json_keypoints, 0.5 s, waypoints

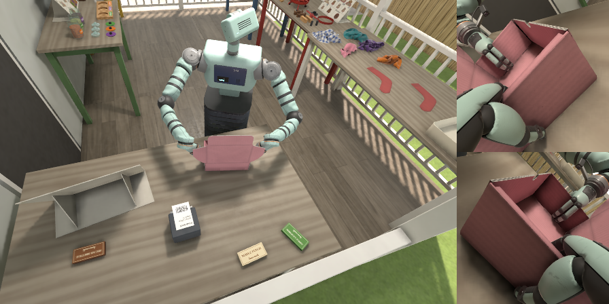R 553 -59 815, 0 2 -100, -19 98 2, 25, tips 13 24 105, 18 62 105, 3 62 105. L 505 170 815, 0 1 -100, -22 98 1, 6, tips 11 -36 104, 18 -54 104, 4 -56 104. Base. Camera 1263 75 1839, -61 -1 -79, -12 99 7
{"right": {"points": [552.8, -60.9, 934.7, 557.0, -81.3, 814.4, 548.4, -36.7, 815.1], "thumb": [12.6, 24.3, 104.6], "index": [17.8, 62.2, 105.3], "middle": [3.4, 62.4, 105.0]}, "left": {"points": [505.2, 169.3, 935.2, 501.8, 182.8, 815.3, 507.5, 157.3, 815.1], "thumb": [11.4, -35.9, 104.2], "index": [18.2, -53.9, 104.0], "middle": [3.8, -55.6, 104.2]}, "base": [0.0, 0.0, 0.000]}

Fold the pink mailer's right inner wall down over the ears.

{"right": {"points": [553.4, -61.2, 935.9, 556.5, -75.8, 815.9, 550.8, -45.9, 816.0], "thumb": [13.6, 32.9, 102.2], "index": [17.3, 55.8, 104.4], "middle": [3.5, 59.0, 104.5]}, "left": {"points": [505.6, 168.6, 934.9, 503.3, 178.1, 814.9, 507.6, 158.5, 814.9], "thumb": [13.5, -46.9, 100.1], "index": [18.1, -51.0, 103.2], "middle": [3.7, -56.0, 104.8]}, "base": [0.1, -0.1, -0.001]}
